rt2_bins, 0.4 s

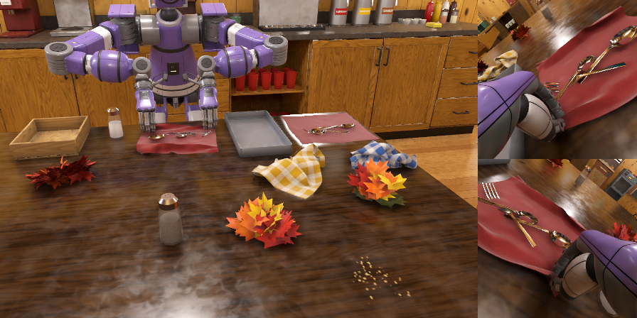R 462 -97 763, 1 1 -100, 100 1 1, 0, tips 16 44 122, 20 58 124, 4 58 124, -13 55 122. L 473 102 763, 2 -1 -100, -100 1 -2, 0, tips 16 -43 121, 21 -56 124, 5 -58 124, -12 -55 122. Base. Camera 1770 -12 1258, -88 16 -44, 18 98 0

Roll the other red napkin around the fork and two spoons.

0 130 127 136 126 128 126 255 128 128 128 128 128 128 128 128 128 128 128 128 130 127 136 130 129 130 255 128 127 128 128 128 128 128 128 128 128 128 128 128 128 128
